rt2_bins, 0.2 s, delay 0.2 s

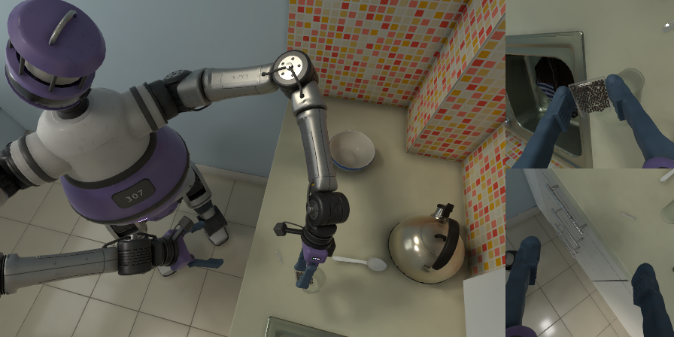R 426 121 142, 3 67 -74, 100 -4 0, 100. L 616 285 145, 30 -43 -85, -74 46 -49, 36. Camera 703 144 952, -44 21 -87, 51 86 -6

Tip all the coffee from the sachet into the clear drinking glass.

0 128 128 128 128 128 128 0 130 130 127 108 142 137 173
